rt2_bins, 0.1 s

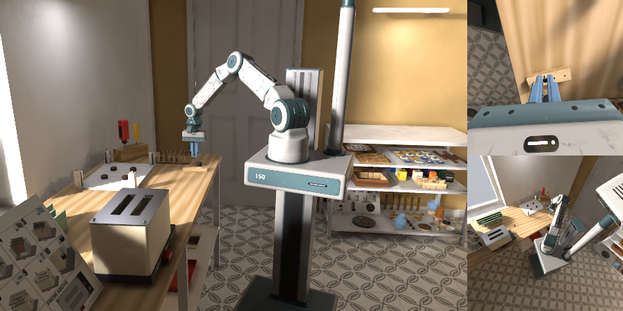R -225 -541 100, 0 0 -100, 32 -95 0, 8. Base. Camera 1325 304 623, -89 -36 -29, -38 92 1

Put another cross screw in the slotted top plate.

0 148 131 133 128 128 128 255 128 128 128
